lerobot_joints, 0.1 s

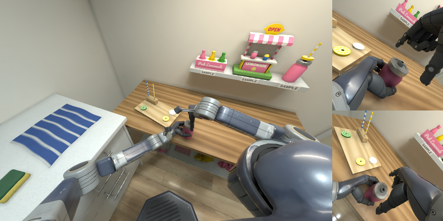R joints 74 70 -90 125 39 -88 67, 428 -280 152, -1 0 -100, 93 -36 -1, 72, tips 15 -12 123, 16 106 124, 6 43 76, -10 40 66, -22 39 59. L joints -2 46 -87 63 33 1 93, 425 -282 57, -30 -89 -35, -95 32 0, 57, tips 17 -11 124, 21 -83 125, 4 -84 125, -12 -84 121, -28 -80 109. Torso joints 559. Base. Head -19 47. Camera 109 -28 640, 65 -22 -73, -32 -95 0
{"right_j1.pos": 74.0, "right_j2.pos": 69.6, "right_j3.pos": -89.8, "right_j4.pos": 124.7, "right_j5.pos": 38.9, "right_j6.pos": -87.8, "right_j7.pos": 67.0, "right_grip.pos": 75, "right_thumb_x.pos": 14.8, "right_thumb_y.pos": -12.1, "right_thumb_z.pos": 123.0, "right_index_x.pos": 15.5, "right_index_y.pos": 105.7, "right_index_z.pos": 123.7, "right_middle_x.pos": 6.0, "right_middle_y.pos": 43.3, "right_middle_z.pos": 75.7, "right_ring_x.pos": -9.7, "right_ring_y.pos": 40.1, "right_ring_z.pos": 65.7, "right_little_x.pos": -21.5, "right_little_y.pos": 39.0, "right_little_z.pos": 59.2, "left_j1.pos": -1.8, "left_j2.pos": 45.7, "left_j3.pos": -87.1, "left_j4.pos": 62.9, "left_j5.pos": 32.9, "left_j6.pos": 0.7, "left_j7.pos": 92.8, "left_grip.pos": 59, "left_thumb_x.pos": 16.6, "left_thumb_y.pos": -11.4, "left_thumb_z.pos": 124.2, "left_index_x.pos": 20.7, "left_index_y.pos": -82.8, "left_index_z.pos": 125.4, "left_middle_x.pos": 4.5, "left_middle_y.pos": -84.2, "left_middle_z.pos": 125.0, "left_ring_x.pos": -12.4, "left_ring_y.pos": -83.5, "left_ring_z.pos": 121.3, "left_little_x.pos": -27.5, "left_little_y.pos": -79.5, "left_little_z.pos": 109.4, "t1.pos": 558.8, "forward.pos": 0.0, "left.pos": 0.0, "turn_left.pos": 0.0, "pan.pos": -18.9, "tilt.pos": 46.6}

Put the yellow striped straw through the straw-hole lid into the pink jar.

{"right_j1.pos": 73.9, "right_j2.pos": 69.6, "right_j3.pos": -89.7, "right_j4.pos": 124.7, "right_j5.pos": 38.9, "right_j6.pos": -87.8, "right_j7.pos": 67.1, "right_grip.pos": 73, "right_thumb_x.pos": 14.8, "right_thumb_y.pos": -8.4, "right_thumb_z.pos": 123.4, "right_index_x.pos": 15.0, "right_index_y.pos": 104.2, "right_index_z.pos": 124.3, "right_middle_x.pos": 6.1, "right_middle_y.pos": 43.1, "right_middle_z.pos": 74.6, "right_ring_x.pos": -9.7, "right_ring_y.pos": 40.0, "right_ring_z.pos": 65.5, "right_little_x.pos": -21.2, "right_little_y.pos": 38.6, "right_little_z.pos": 58.7, "left_j1.pos": -1.8, "left_j2.pos": 45.7, "left_j3.pos": -87.1, "left_j4.pos": 62.9, "left_j5.pos": 33.0, "left_j6.pos": 0.6, "left_j7.pos": 92.8, "left_grip.pos": 44, "left_thumb_x.pos": 17.6, "left_thumb_y.pos": -51.4, "left_thumb_z.pos": 113.2, "left_index_x.pos": 20.1, "left_index_y.pos": -60.5, "left_index_z.pos": 121.5, "left_middle_x.pos": 5.0, "left_middle_y.pos": -69.5, "left_middle_z.pos": 122.3, "left_ring_x.pos": -11.5, "left_ring_y.pos": -77.9, "left_ring_z.pos": 120.8, "left_little_x.pos": -27.5, "left_little_y.pos": -79.4, "left_little_z.pos": 109.4, "t1.pos": 558.8, "forward.pos": 0.0, "left.pos": -0.1, "turn_left.pos": 0.0, "pan.pos": -18.9, "tilt.pos": 46.6}
